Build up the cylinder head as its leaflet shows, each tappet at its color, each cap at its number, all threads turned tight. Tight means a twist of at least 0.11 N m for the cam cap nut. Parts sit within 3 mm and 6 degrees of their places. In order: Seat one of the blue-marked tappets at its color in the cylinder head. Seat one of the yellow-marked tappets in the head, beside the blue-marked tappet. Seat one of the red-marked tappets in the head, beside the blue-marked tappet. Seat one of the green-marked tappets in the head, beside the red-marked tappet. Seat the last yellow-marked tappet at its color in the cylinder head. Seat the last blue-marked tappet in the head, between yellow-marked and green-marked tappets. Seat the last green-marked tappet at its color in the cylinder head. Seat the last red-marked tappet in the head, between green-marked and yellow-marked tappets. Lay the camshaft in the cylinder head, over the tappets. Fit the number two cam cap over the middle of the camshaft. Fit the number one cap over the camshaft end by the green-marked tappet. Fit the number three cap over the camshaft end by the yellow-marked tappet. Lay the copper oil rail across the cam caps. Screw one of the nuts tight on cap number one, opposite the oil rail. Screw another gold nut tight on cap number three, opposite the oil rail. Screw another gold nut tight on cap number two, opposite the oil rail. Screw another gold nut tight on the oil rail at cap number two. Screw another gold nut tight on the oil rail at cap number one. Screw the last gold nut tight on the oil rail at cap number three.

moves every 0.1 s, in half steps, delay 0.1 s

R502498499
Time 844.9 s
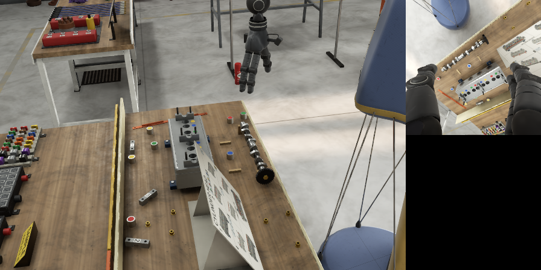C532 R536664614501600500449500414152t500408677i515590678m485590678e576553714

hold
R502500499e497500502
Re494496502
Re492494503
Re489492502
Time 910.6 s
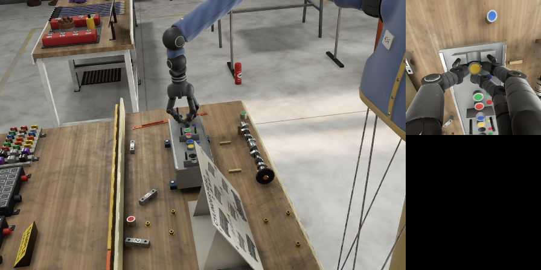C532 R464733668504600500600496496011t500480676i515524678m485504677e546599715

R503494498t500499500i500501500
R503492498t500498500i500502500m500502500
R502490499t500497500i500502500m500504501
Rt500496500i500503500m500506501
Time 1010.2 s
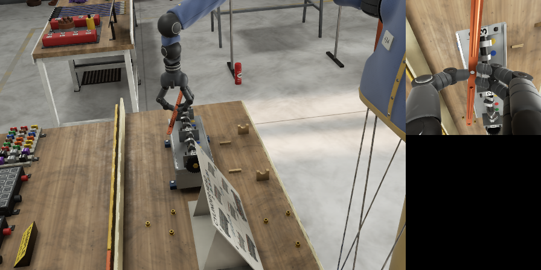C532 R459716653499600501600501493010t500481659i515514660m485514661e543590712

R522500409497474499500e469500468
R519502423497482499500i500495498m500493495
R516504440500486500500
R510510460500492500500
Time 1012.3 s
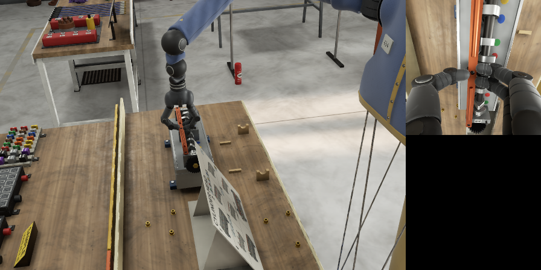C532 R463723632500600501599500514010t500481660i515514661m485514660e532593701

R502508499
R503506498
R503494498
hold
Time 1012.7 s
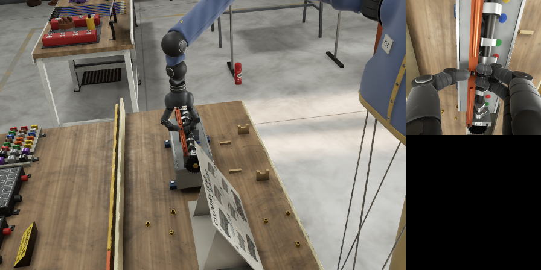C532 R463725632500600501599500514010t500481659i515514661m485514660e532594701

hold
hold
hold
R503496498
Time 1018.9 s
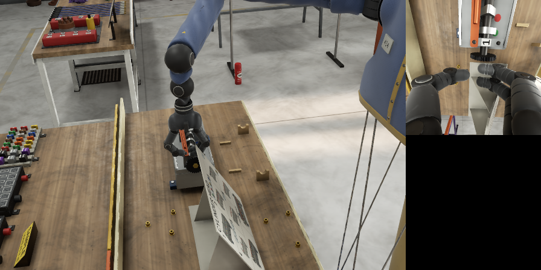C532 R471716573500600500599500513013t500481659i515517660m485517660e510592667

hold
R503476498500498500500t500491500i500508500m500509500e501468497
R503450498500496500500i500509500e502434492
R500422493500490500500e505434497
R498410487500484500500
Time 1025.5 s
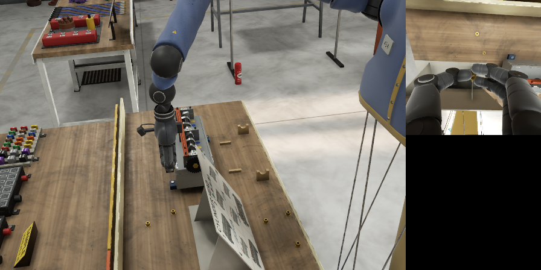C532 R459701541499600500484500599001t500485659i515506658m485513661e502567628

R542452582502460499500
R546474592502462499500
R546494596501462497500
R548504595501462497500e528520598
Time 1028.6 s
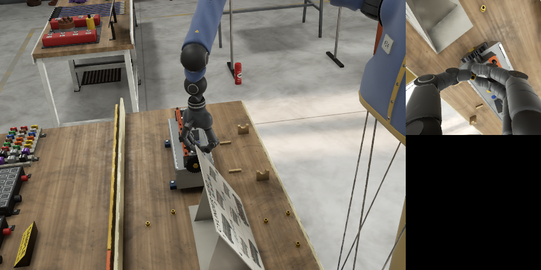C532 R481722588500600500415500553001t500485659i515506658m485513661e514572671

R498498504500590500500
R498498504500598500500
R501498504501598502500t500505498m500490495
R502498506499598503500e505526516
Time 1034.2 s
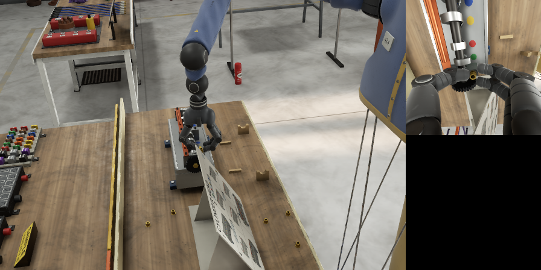C532 R483722592500600500600500507012t500482659i515516660m485517660e518587682

R495496496502404499500
R495496496502404499500
R498498494500404500500e495484489
R498496494500404500500
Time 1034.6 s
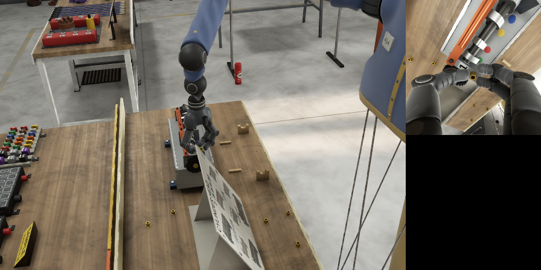C532 R481723592500600500570500572012t500482659i515516660m485517660e517583678

R498494494500404500500e494478483
R499498491500404500500
R501496490500402500500
R502496492500400500500e493478478
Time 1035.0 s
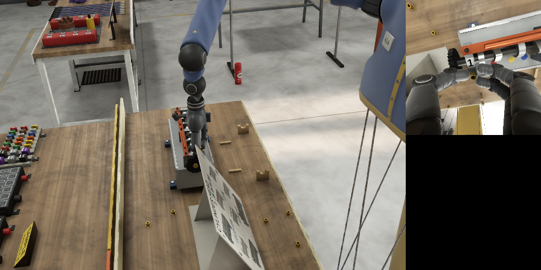C532 R481723590500600500504500600012t500482659i515516660m485517660e515577675

R505498492500402500500
R503496491500400500500
R506496494500408500500e495478482
R505496497500444500500
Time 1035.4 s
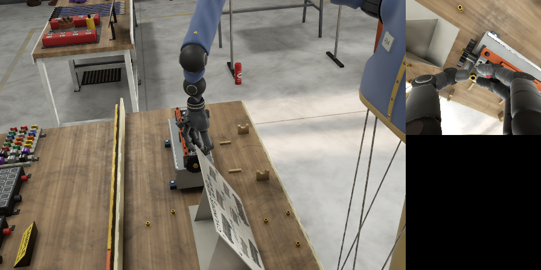C532 R481723589500600500436500576012t500482659i515516660m485517660e514572670

hold
R503498498
hold
Rt500506500i500495500m500495500
R503498498501504502500e500516507
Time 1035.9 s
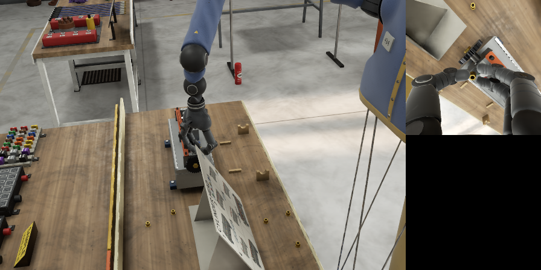C532 R481722589500600500424500565012t500482659i515516660m485517660e514570669

R503498498501510502500i500495500m500495500e502524513
R502498499500514500500t500499500i500495500m500499500
R500498500500518500500t500500499i500499500
R501498502500530500500t500503498i500499499m500496498
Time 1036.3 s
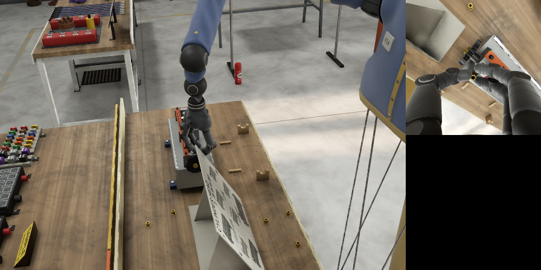C532 R481722588500600500429500570004t500486659i515510660m485514661e514572670

R501498502500546500500t500505497i500498498m500495497
R502498503500570500500t500506497m500495497
R501498504500590500500t500507496i500497498m500494497e506524520
R502498506500598500500m500493497
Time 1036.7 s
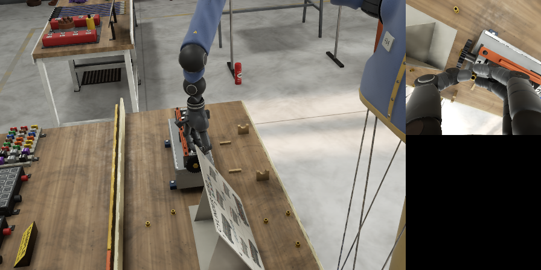C532 R481723589500600500457500590003t500486659i515508659m485514661e514576673

R504498507501598502500m500493496
R506498506501600502500t500508495i500498499m500492496e507528522
R508498505500600500500e506524517
R509498503500598500500e508524519
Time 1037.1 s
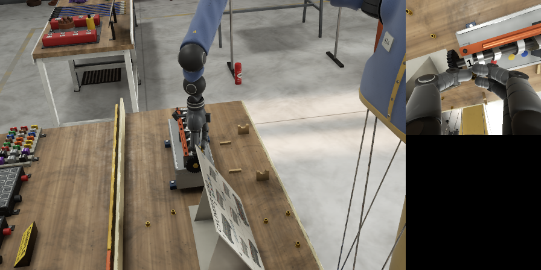C532 R481722591500600500530500595001t500486659i515506657m485514661e516581677

R511496502501596502500e508526519
R511498502501594502500e506526517
R512498500500596500500e505526511
R513498498500594500500e505520511
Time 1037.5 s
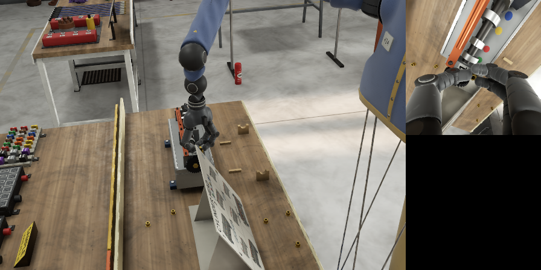C532 R482722592500600500586500551001t500486659i515505657m485514661e517585680

R512498497500594500500e505522511
R513498494500596500500e504524509
R513498494500596500500e505524511
R512498492500594500500e504522509
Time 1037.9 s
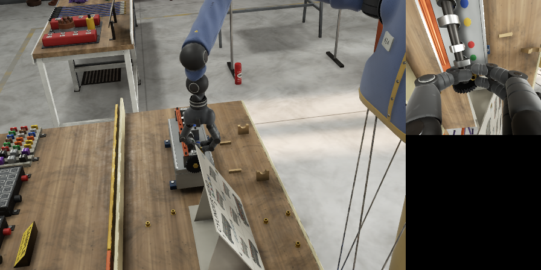C532 R483722592500600500598500482001t500486659i515505657m485514661e519589683

R511498491500594500500
R510498489500594500500
R508498487500594500500e499518503
R507498488498594501500
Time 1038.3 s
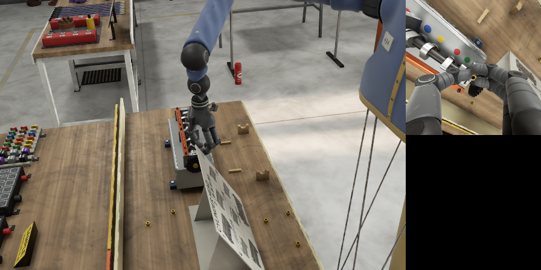C532 R484723592500600500563500422001t500486659i515505657m485514661e519594684

R506498487499596503500
R504498488500596500500e498520497
R501496487500594500500e498512497
R500496488500594500500e499518498
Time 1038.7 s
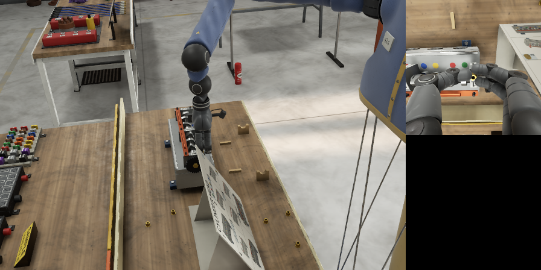C532 R485723590500600500495500400001t500486659i515505657m485514661e519598684

R498496489498594501500e499518498
R498496489498594501500
R496496491500594500500
R495496492500596500500e502518499
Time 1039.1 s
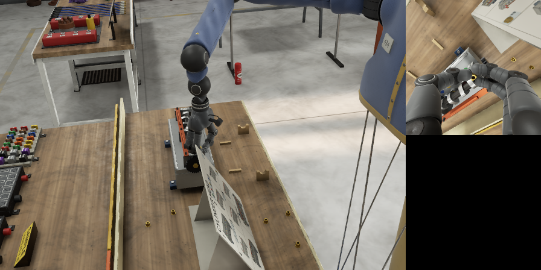C532 R484723589500600500432500427001t500486659i515505657m485514661e519601684

R494496494499596503500e502516499
R495498496499596503500e503514505
R496498498500574500500
R499498498500534500500
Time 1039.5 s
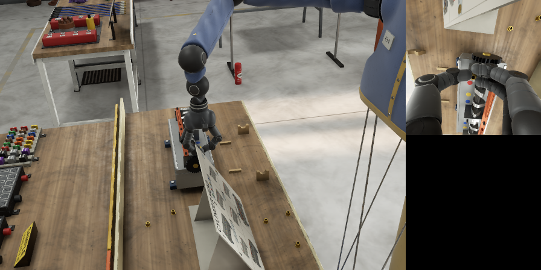C532 R483722588500600500400500491001t500486659i515505657m485514661e519604683

hold
hold
R501498497500494500500t500507496
R502498496500478500500t500503498m500496498e497474495
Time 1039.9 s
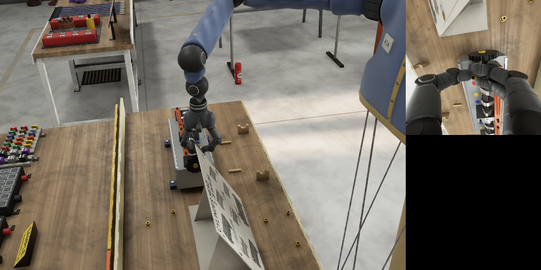C532 R483722588500600500400500506001t500486659i515505657m485514661e519605683

R503498498500456500500t500499500m500500501e494462494
R506498498500430500500t500498500i500502500m500502500
R510498501500410500500t500498499i500503500m500504500e499486503
R508494502500404500500t500496500i500505500m500505500
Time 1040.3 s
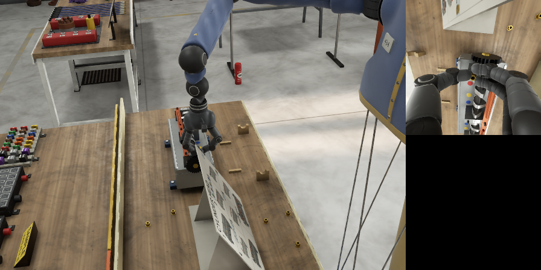C532 R483723588500600500403500475002t500485659i515505657m485514661e518600682

R508498502500404500500i500505501m500502500
R508498502502404499500i500505501e498482497
R508498502502402499500i500505502m500499500
R507498503500404500500t500501500i500505502m500499499
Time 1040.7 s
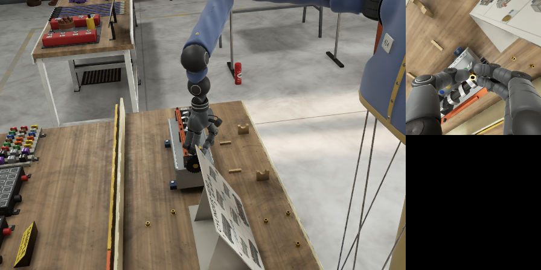C532 R484723589500600500444500417010t500482659i515511657m485518661e518595682

R506498506500404500500e503484505
R503496508500404500500i500502501e501480497
R501496504500406500500m500499500e502494503
R501498504502410499500
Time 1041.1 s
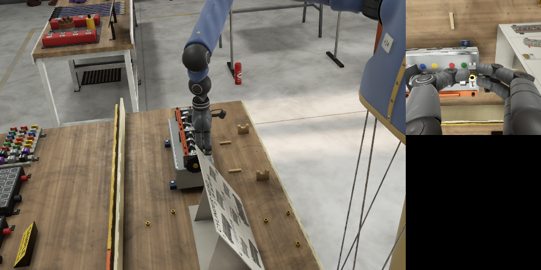C532 R485723590500600500513500401011t500482659i515515659m485517660e518591682

R499496506500410500500
R499500503500406500500
R499496503501404502500
R498496501501404502500e498482494
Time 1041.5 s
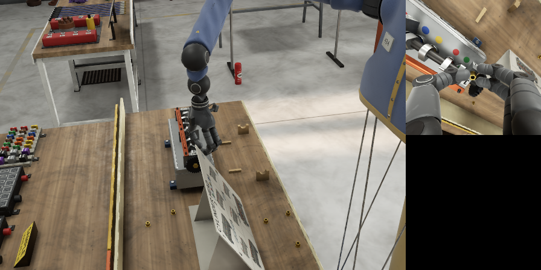C532 R484723591500600500573500432011t500482659i515516660m485516660e518590683

R496496501500404500500
R496496501502404499500
R494496499502404499500e494480487
R496498498500404500500
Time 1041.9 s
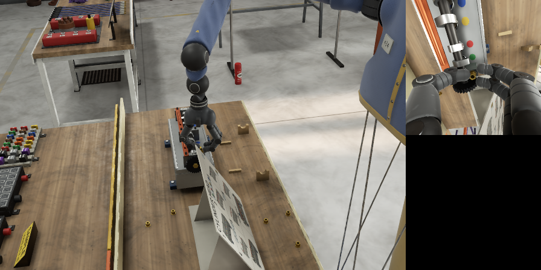C532 R483723592500600500600500498011t500482659i515516660m485516660e518586681

R495496496500404500500e495480489
R497496495500404500500
R497496495500404500500
R497498495501404502500e495480484
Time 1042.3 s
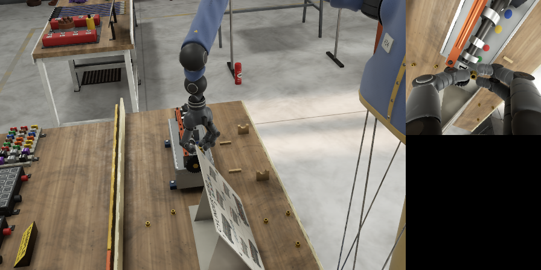C532 R482723591500600500576500564011t500482659i515516660m485516660e517581678

R497496492501404502500
R501496490500402500500
R502496492500402500500e493478478
R503496493500402500500
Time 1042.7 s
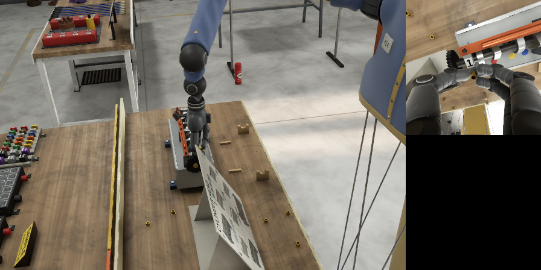C532 R481723590500600500514500599011t500482659i515516660m485516660e515576674

R503498491502400499500
R505498492502400499500
R505496492500408500500e495476477
R505496497500446500500e498486489
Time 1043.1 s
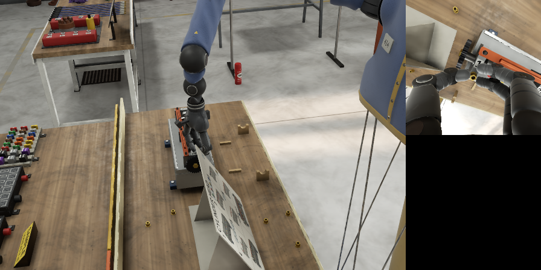C532 R481723589500600500443500582011t500482659i515516660m485516660e514571669

R503496498500482500500
hold
hold
R503496498500506500500t500505500i500496501m500495500
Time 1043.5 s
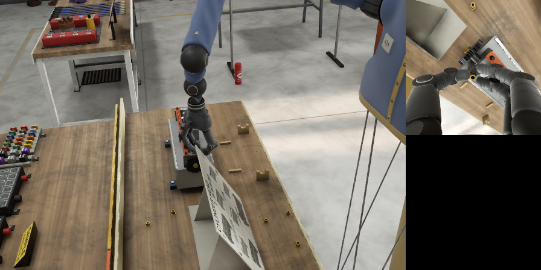C532 R481723589500600500424500565011t500482659i515516660m485516660e513568667

R503496498500510500500e503520515
R502496499500512500500t500505500i500495500m500495500e502524513
R500498500500518500500t500499499i500494499m500500499
R500498500501530502500t500500499i500498500m500498499
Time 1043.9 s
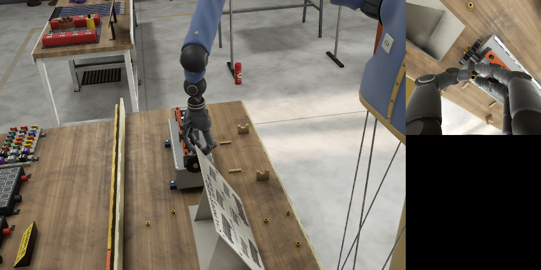C532 R481723589500600500428500570005t500485660i515512660m485514661e514570669

R501498502501544502500t500503497i500499499m500496498
R501498502500568500500t500506497i500498498m500495498
R501496504498588501500t500508496i500496498m500493497e506526520
R502498506498596501500i500497498
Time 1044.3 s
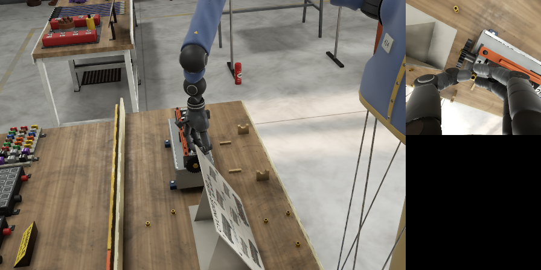C532 R481723589500600500457500590003t500486658i515509659m485514661e514574671

R504498507500598500500t500508496i500497499m500492496
R504498507500600500500m500491496e507530522
R506498506501600502500e505524516
R508498505501600502500e505526516
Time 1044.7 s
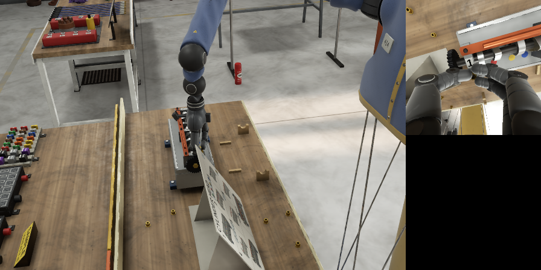C532 R481723591500600500528500596001t500486659i515505657m485514661e516579676

R509498503500598500500e506526517
R511498502500594500500e506526517
R513498501500594500500e506526517
R512498500500594500500e505524511
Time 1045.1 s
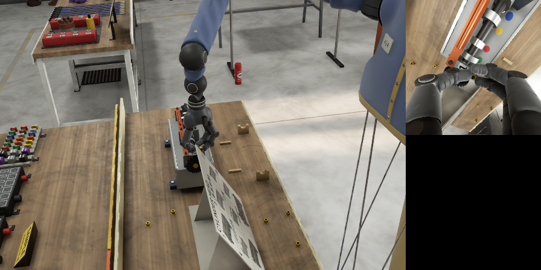C532 R482722592500600500585500553001t500486659i515505657m485514661e517584680

R512498497500594500500e504524509
R512498497500594500500e504522509
R511500495500594500500
R512500492500594500500
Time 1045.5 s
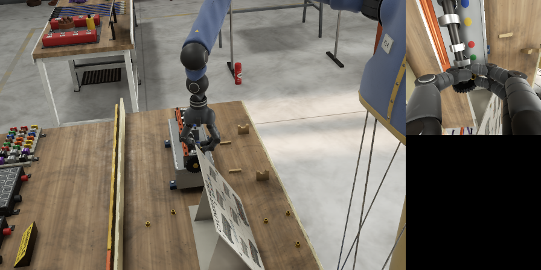C532 R483722592500600500599500484001t500486659i515505657m485513661e518588682

R511498491500594500500e503526508
R509498492500594500500e501522502
R508498490500594500500e500520500
R507498488500596500500e501520504
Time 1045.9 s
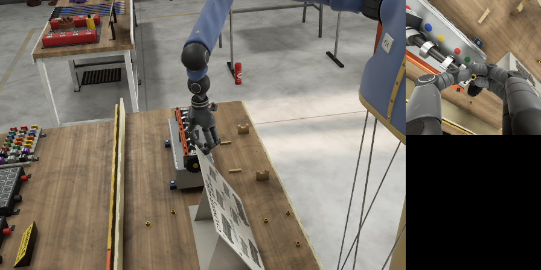C532 R484722591500600500565500424001t500486659i515505657m485513661e519592683

R505500490498596501500
R504498488499594503500
R502498489500594500500e497516499
R500498488500594500500e497512495
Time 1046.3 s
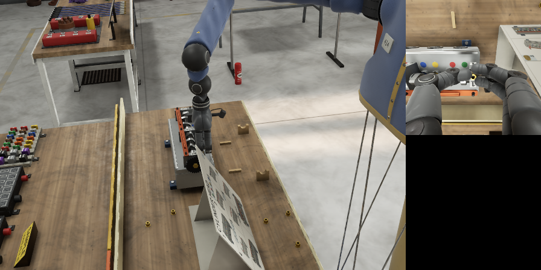C532 R485722590499600500498500400001t500486659i515505657m485513661e519597684

R500498488500594500500e499518498
R498498489498594501500e501520502
R497498492498594501500e501518502
R496498493500594500500e500520500
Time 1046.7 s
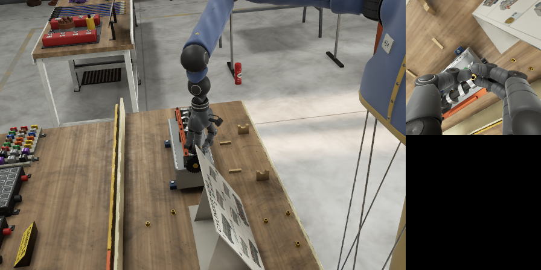C532 R484723589500600500433500425001t500486659i515505657m485513661e519599683

R496498493500596500500e503522501
R495498496498598501500e502520503
R496498498499578503500t500508496i500499500m500490495
R499498498501538502500
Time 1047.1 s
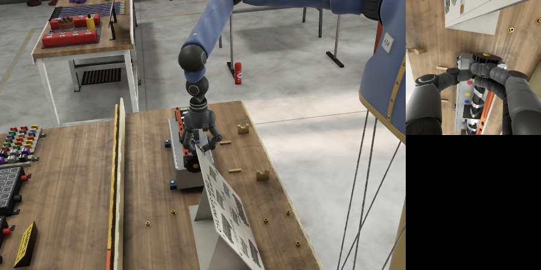C532 R483722588500600500401500488001t500486659i515505657m485513661e519602683

hold
hold
hold
R503498498500478500500t500504498m500494498e500492500
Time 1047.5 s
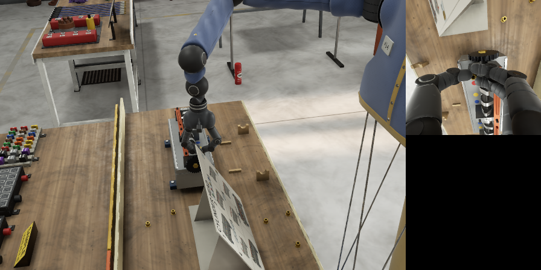C532 R483722588500600500400500505000t500486660i515504657m485514661e519604683

R503498498500454500500t500500499m500499500e494466494
R506498498500430500500t500498500i500502500m500502500e496462498
R509498499500412500500t500497500i500503500m500504500
R508498502500404500500t500496500i500505500m500505500e502484503
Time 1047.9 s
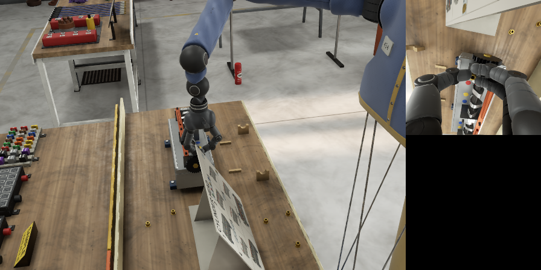C532 R483723588500600500406500466002t500485660i515505657m485514661e518598682

R509498503500404500500i500509501
R509498503502404499500t500499499i500508502m500500499e500486500
R507496503502402499500i500507502e500484500
R505496504502404499500
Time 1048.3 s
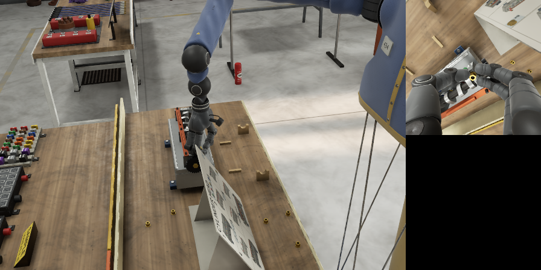C532 R485723589500600500452500412011t500482659i515513659m485517661e518595682

R505498504500408500500i500502501
R503498505500410500500i500501501
R502496506500408500500
R501496504502406499500
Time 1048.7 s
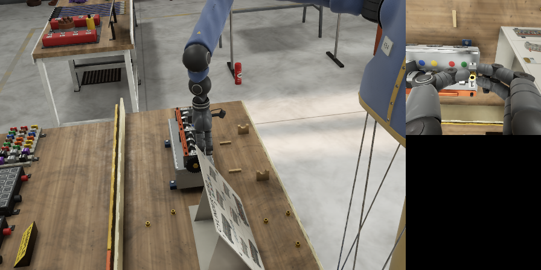C532 R485723590500600500520500402012t500482659i515516660m485517661e518592682

R501498504502404499500
R499498503500404500500e499484496
R498498504500404500500
R497496502500404500500
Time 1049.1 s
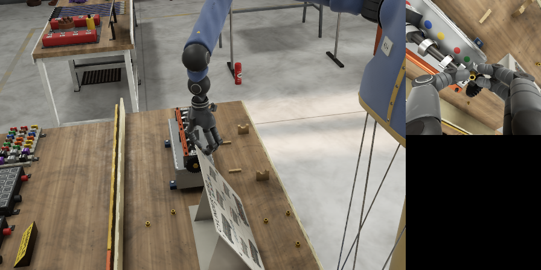C532 R484723591500600500580500439012t500482659i515516660m485517661e518589682

R497496502500404500500e497482492
R496496501501404502500
R494496499501404502500
R496498498502404499500e495480489
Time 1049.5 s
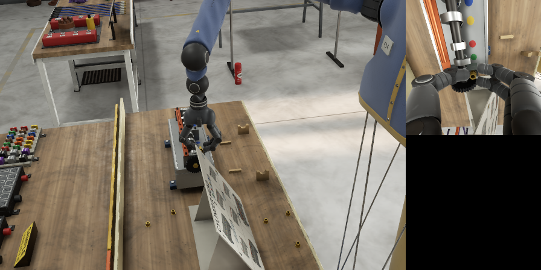C532 R483723592500600500600500508012t500482659i515516660m485517661e518584680

R497496495500404500500
R497496495500404500500
R497498495500404500500e494480483
R498498494500404500500
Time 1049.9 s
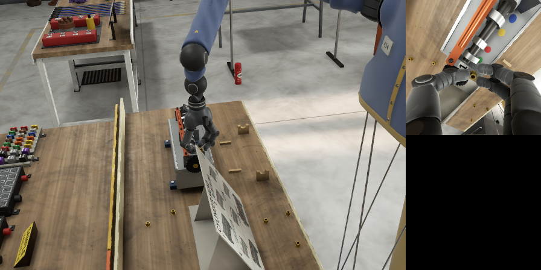C532 R482723591500600500570500572012t500482659i515516660m485517661e517580677

R499494491501402502500
R500496493501402502500e494480480
R500498493502404499500
R501496490502402499500
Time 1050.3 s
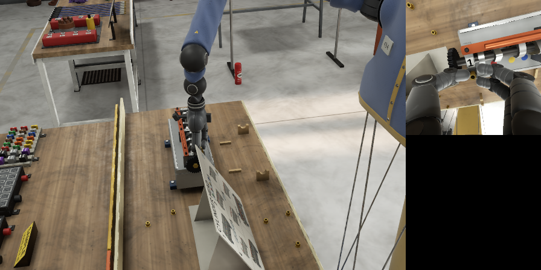C532 R481723590500600500504500600012t500482659i515516660m485517661e515574673

R503496491500400500500e494478476
R506496491500398500500e495474477
R507496493500410500500e496476479
R505496497500446500500e498490489
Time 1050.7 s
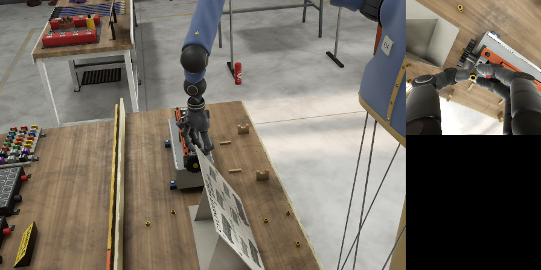C532 R481723589500600500435500576012t500482659i515516660m485517661e514568667

R503496498500482500500
R502498499
hold
hold
